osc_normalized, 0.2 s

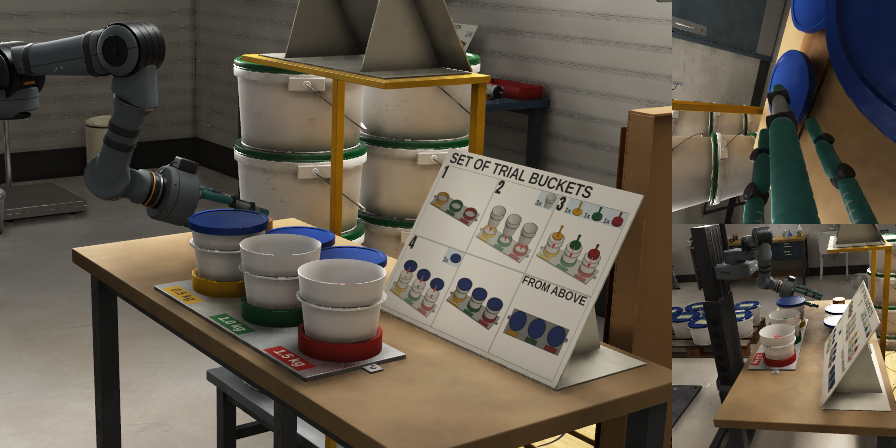R 581 -292 90, 94 -6 -34, -22 -86 -46, 56. Base. Camera -442 -2096 606, 54 80 -25, 83 -56 2

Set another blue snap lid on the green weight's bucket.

[0.033, -0.005, -0.072, 0.000, 0.000, 0.000, 0.13, 0.000, 0.000, 0.000]
